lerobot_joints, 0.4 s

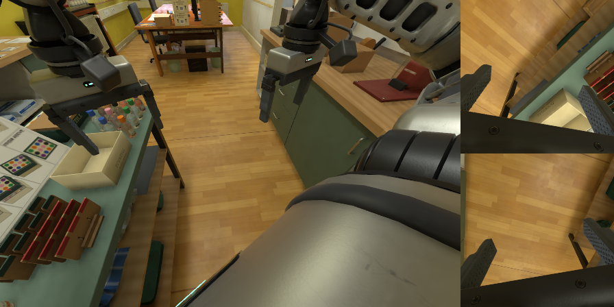R joints 153 85 -127 128 -70 107 -135, 286 -339 256, 0 0 -100, 0 100 0, 110. L joints 105 10 -85 89 -75 98 -100, 403 -22 258, 0 0 -100, 0 100 0, 110. Torso joints 407. Base. Head -37 49. Camera 102 -47 458, 53 -39 -75, -60 -80 0
{"right_j1.pos": 153.3, "right_j2.pos": 85.1, "right_j3.pos": -127.0, "right_j4.pos": 128.4, "right_j5.pos": -69.6, "right_j6.pos": 107.3, "right_j7.pos": -135.2, "right_grip.pos": 100, "left_j1.pos": 105.4, "left_j2.pos": 10.2, "left_j3.pos": -84.9, "left_j4.pos": 88.7, "left_j5.pos": -74.9, "left_j6.pos": 97.9, "left_j7.pos": -99.7, "left_grip.pos": 100, "t1.pos": 407.3, "forward.pos": 0.0, "left.pos": 0.0, "turn_left.pos": 0.0, "pan.pos": -36.8, "tilt.pos": 48.9}

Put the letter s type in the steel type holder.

{"right_j1.pos": 153.3, "right_j2.pos": 85.0, "right_j3.pos": -127.0, "right_j4.pos": 128.5, "right_j5.pos": -69.6, "right_j6.pos": 107.2, "right_j7.pos": -135.1, "right_grip.pos": 100, "left_j1.pos": 105.4, "left_j2.pos": 10.3, "left_j3.pos": -84.9, "left_j4.pos": 88.7, "left_j5.pos": -74.9, "left_j6.pos": 98.0, "left_j7.pos": -99.9, "left_grip.pos": 100, "t1.pos": 407.3, "forward.pos": 0.1, "left.pos": 0.0, "turn_left.pos": 12.6, "pan.pos": -36.8, "tilt.pos": 48.9}
